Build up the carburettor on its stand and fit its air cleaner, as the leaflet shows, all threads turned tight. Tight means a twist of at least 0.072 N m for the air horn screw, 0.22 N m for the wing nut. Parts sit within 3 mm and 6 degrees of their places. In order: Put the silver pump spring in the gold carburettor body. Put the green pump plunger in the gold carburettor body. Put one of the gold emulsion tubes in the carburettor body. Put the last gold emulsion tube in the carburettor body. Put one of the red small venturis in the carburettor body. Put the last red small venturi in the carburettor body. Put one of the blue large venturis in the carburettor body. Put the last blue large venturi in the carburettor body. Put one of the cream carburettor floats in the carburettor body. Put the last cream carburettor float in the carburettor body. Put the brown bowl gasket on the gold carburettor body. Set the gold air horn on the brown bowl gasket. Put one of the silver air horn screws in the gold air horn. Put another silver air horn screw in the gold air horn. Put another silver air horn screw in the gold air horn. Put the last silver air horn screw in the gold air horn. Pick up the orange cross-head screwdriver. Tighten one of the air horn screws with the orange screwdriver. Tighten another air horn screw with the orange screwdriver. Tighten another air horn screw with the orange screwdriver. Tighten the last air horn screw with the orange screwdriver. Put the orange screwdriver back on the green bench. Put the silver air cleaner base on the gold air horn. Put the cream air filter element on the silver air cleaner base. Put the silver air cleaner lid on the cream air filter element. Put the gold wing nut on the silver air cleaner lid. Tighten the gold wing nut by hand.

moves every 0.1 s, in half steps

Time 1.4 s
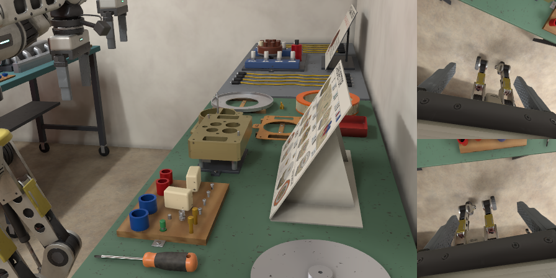C521 R422567508500600500489500401110e385522447 L434554585500600500489500401110e409511652

hold
R500494500 L500494500
R500480500e500482500 L500480500e500482500
R500464500e500464500 L500464500e500464500
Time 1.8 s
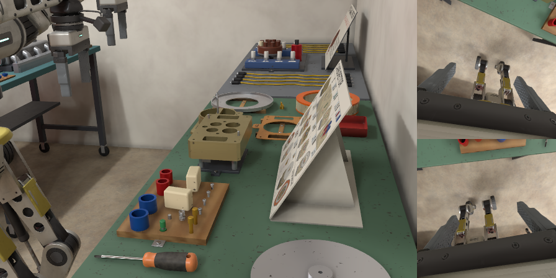C521 R422564508500600500489500401110e385521447 L434550585500600500489500401110e409510652

R500456500e500456500 L500456500e500456500
R500454500e500456500 L500454500e500456500
R500458500e500458500 L500458500e500458500
R500470500e500462500 L500470500e502462501
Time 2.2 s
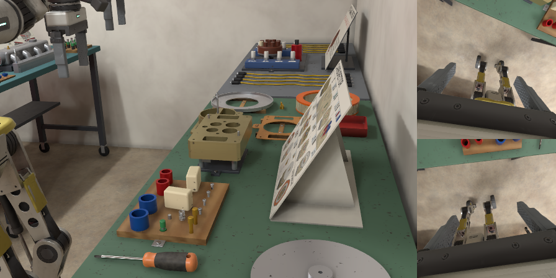C521 R422554508500600500489500401110e385511447 L434541585500600500489500401110e409500652

R500486500 L500486500
hold
hold
hold
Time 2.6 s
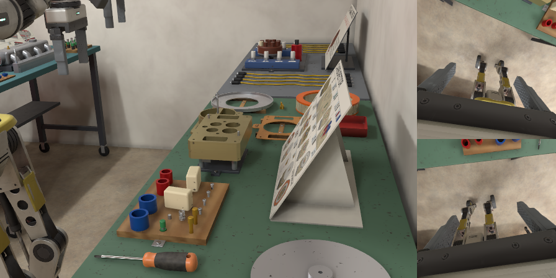C521 R422553508500600500489500401110e385508447 L434540585500600500489500401110e409498652

hold
hold
B500500508
B500500523
L500500503 B500500540
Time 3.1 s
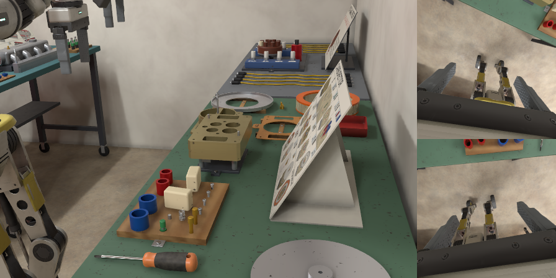C521 R424553511500600500492500400110e388508449 L433540588500600500492500400110e407497654

R500500503 B500500553
R500500503 B500500561
L499500502 B500500565
B500500563
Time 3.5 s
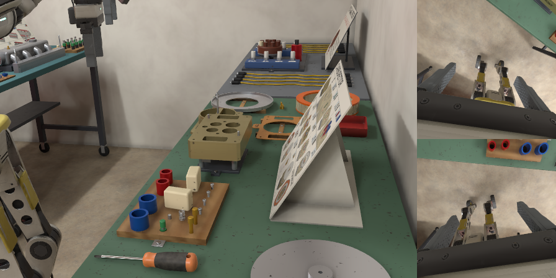C521 R431553528500600500510500401110e408508460 L426540605500600500510500400110e388498665

B500500557
B500500546
B500500531
B500500514
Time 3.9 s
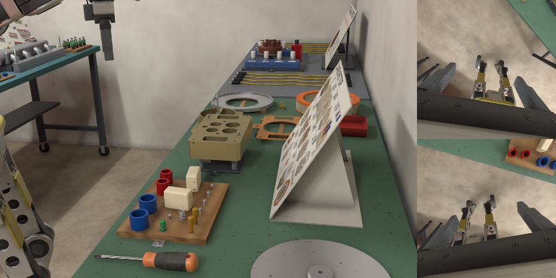C521 R435553542500600500524500403110e421508471 L419540618500600500524500403110e372498672

R500500497 L503500497 B505500502
B515500498
B528500499
B540500500
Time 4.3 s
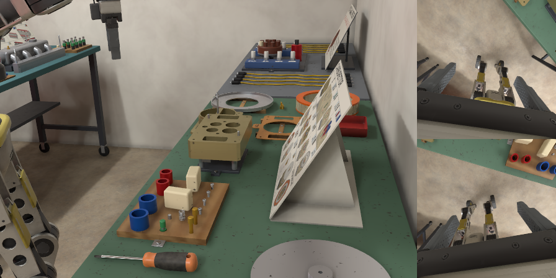C521 R440553543500600500525500403110e428508473 L424539619500600500525500403110e378498673

B549500500
B556500500
B560500500
B562500499
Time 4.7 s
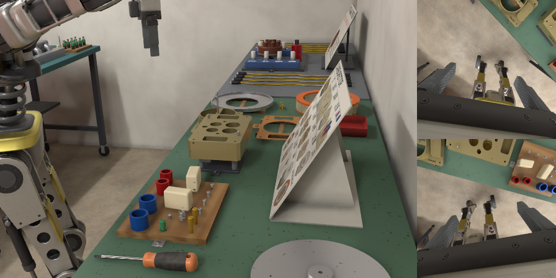C521 R464553549500600500525500403110e451508479 L448540625500600500525500403110e402498679

L500500500 B561500499
B558500499
B552500500
B543500500
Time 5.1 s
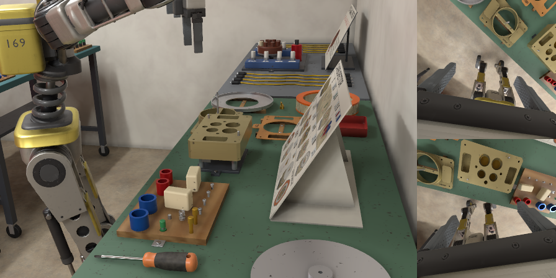C521 R490553555500600500524500403110e476508485 L474540631500600500524500403110e427498685

B533500500
B522500500
B510500499
B501500494
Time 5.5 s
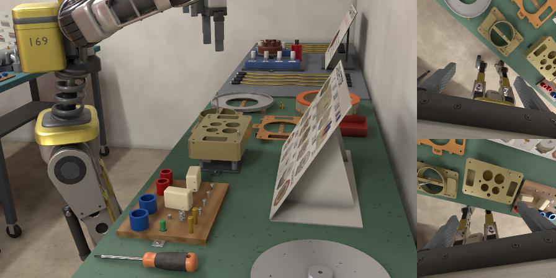C521 R500553558500600500524500403110e486508488 L484540634500600500524500403110e438498688

B498500482
B499500467
R503500497 B501500454
L503500497 B501500444
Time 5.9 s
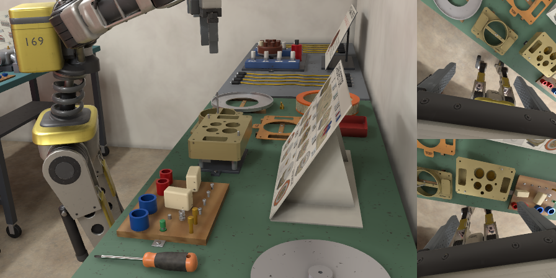C521 R497553549500600500515500401110e477508480 L488540626500600500515500401110e448498684

B501500436
R498500499 B500500431
L501500498 B500500429
B500500432
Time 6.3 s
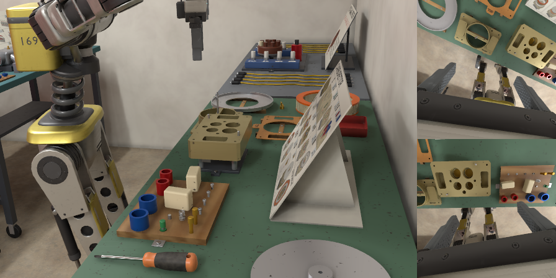C521 R489553529500600500494500400110e455508466 L497540606500600500494500400110e469497671

B500500438
B500500446
L500500503 B500500457
B500500471
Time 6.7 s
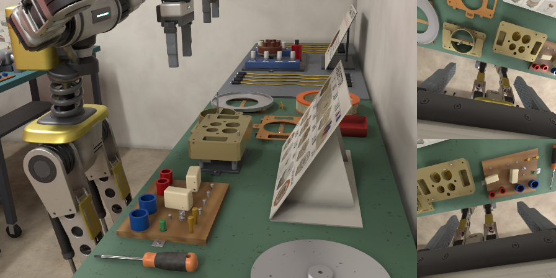C521 R480553514500600500477500403110e436508458 L501540589500600500477500403110e484497658

B500500485
R502500504 L499500504
hold
hold
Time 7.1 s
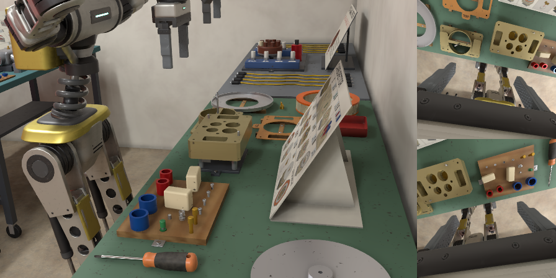C521 R479553513500600500475500403110e433508457 L501540587500600500475500403110e486498657

hold
hold
R501502498
R504508493503500500500
R508518481506498499500e489526485
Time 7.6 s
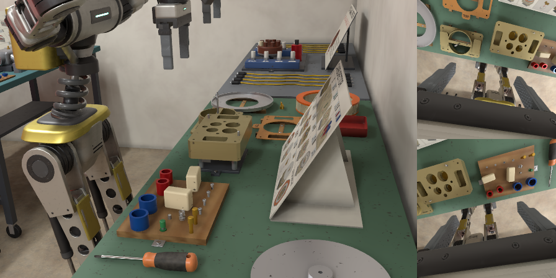C521 R479554512500600501475501403110e433509457 L501540587500600500475500403110e486498657

R511530465507498498500e482544478
R512542450508498496500e475556474
R510554438508498496500e463560472
R504564426505498497500e449560471
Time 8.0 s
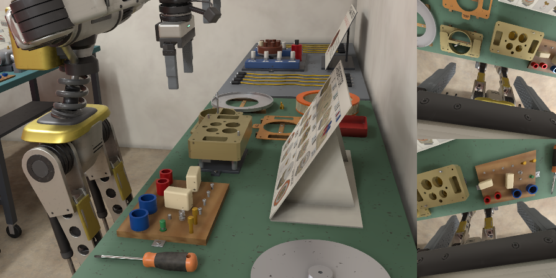C521 R481563502502600507477507403110e427520451 L501540587500600500475500403110e486498657

R494568415e439554473
R484568409498502499500e438552478
R475566407494502501500e436544484 Le499498502
R469560412492500504500e439530489
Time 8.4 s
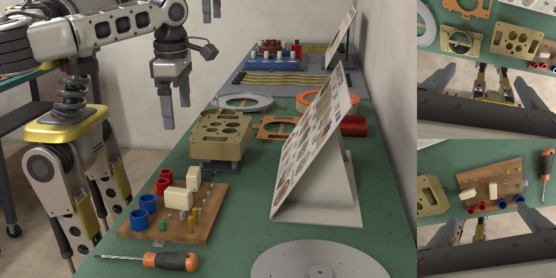C521 R479578482502600506477507403110e413532446 L501540587500600500475500403110e486497657

R467550424490500502500e444520493
R469536441490500502500e458514497
R478522461493500502500
R490510481
